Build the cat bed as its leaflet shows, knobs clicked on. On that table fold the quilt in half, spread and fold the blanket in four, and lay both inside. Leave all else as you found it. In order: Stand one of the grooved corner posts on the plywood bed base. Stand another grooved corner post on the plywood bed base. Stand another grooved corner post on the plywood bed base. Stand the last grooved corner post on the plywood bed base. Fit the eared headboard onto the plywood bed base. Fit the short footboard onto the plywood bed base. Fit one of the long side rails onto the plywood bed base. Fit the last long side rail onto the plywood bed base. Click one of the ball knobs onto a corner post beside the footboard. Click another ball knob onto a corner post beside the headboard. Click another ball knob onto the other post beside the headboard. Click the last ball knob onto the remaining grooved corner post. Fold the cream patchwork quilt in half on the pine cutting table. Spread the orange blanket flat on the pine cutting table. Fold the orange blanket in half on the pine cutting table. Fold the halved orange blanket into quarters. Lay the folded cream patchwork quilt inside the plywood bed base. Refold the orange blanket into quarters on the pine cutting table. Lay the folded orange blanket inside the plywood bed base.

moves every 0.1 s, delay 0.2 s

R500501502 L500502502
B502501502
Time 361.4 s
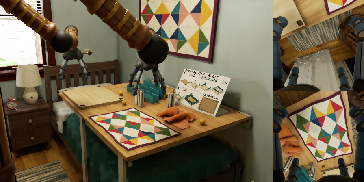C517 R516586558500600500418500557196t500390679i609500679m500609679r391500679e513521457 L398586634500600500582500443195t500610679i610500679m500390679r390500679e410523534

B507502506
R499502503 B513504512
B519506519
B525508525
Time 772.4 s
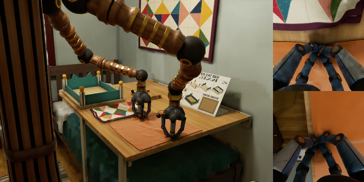C517 R554653549500600499523501597005t500490678i516499679m499514677r487498680e549524464 L511653619500600500523500597005t500510679i513501679m500486678r484499678e414557649

R499477499e506484496 L498477500
R498475499500500500500e506484495 L498475500
R499474500e506482495 L499474500
R499475500e506483496 L500475500
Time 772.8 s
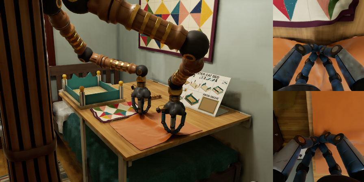C517 R554643549500600500523500597005t500490678i516499679m499514677r487498680e552517461 L511643619501600500523500597005t500510679i513501679m500485678r484499678e413555652

R500477500e505484497 L499477500
R499481500e504487497 L499481499
R499485500e503490498 L500486500500500501500
R499490500e502493499 L499490500
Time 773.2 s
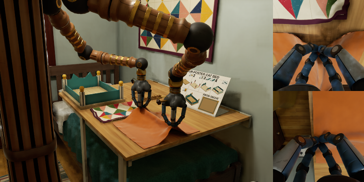C517 R554632550500600500523500597005t500490678i516499679m499514677r487498680e554511459 L511632619501600500523500597005t500510679i513501679m500485678r484499678e413552655

Re501496501
R499500499
hold
R499500500
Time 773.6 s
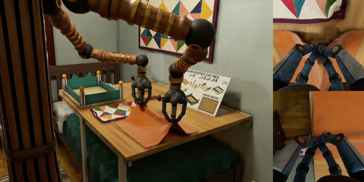C517 R554630550500600500523500597005t500490678i516499679m499514677r487498680e554510458 L511629619500600500523500597005t500510679i513501679m500485678r484499678e414551656

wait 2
R499497499 L498497500
R499493499 L498492500
R498488499 L498488500
R497484499 L497484500
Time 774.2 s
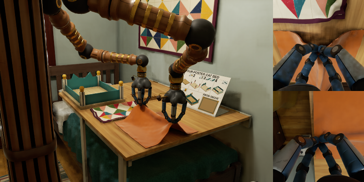C517 R554628549500600500523500597005t500490678i516499679m499514677r487498680e554509458 L511628619500600500523500597005t500510679i513501679m500485678r484499678e413550656

R498481499e504484498 L497481501
R498478499 L497478501500501500500
R497477499 L496477501
R497478498 L496478501
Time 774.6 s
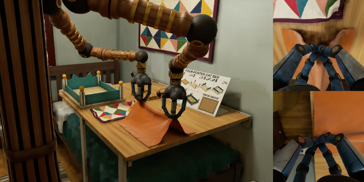C517 R554622549500600500523500597005t500490678i516499679m499514677r487498680e555505456 L510622619500600500523500597005t500510679i513501679m500485679r484499678e413549658

R498477498500500500500 L497478500
R497477499e503483498 L496477500
R496478498 L495478500
R495478497 L494478499e503489507
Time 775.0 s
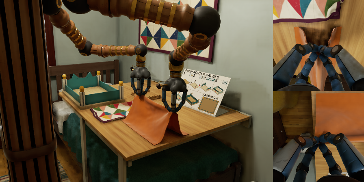C517 R553610549500600500523500597005t500490678i516499679m499514677r487499680e556497453 L509610619500600500524500597005t500510679i513501679m500485679r484499678e413545661

R493479495 L492479497e502489507
R490480493 L490480496e500490507
R487482492 L488482494e500485510
R486483491 L486484492e501479514
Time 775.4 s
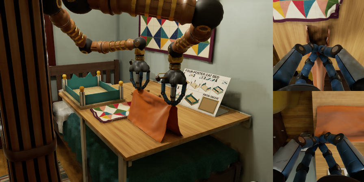C517 R550600547500600500523500597005t500490678i516500679m499514677r487499680e556490450 L506600619500600500524500597005t500510679i513501679m500485679r484499678e412541664

R485486490 L484486491e500482512
R484488489 L484487490e499482512
R482489489 L483489490e499480512
R481491488 L481491489e497485509
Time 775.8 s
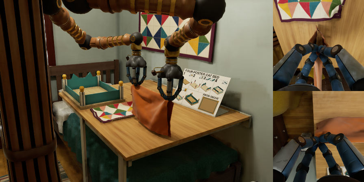C517 R544593543500600500523500597005t500490678i516500679m499514677r487499680e556486446 L500593615500600500524500597005t500510679i513501679m500485679r484499678e411533669

R481493488 L480493488e495494505
R480495487 L480495488e495498503
R480497487 L480497488e497491506
R480498487 L480498488e499482509
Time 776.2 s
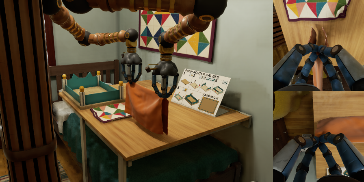C517 R536589539500600500523500597005t500490678i516500679m499514677r487499680e555484442 L492589610500600500524500597005t500510679i513501679m500485679r484499678e408530672

R479500487 L480500487e497488507
R480501487 L480501487e496497502
R480500487 L479501487
R479500487 L479500487
